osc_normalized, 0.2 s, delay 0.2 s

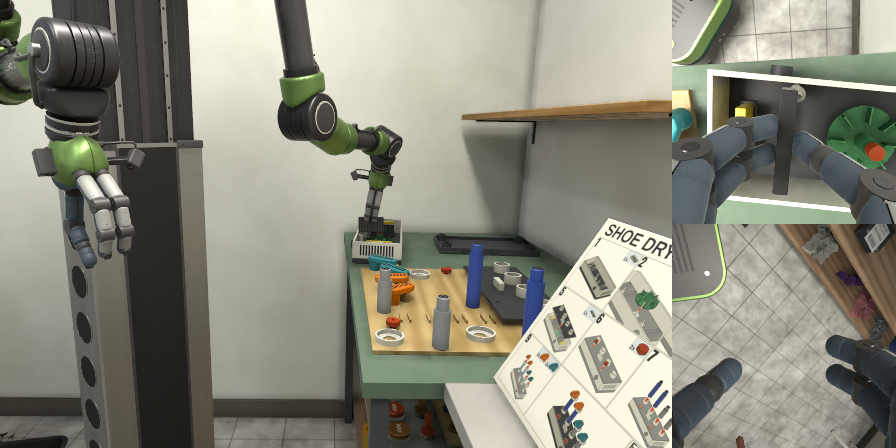R 198 -219 239, 37 0 -93, 93 0 37, 60, tips 0 -39 145, 12 38 146, -12 38 146. L -6 671 129, -11 -12 -99, -52 86 -5, 7, tips 0 13 145, 12 -11 147, -12 -11 147. Base. Camera 784 -475 396, -62 76 -21, 78 63 1

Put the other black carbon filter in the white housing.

[0.000, 0.002, 0.000, 0.000, 0.000, 0.000, 0.05, 0.000, 0.000, 0.000, 0.000, 0.000, 0.000, 0.000, 0.000, 0.000, 0.023, 0.011, -0.091, 0.000, 0.000, 0.000, 1.00, 0.000, 0.000, 0.000, 0.000, 0.000, 0.000, 0.000, 0.000, 0.000, 0.000, 0.000, 0.000]
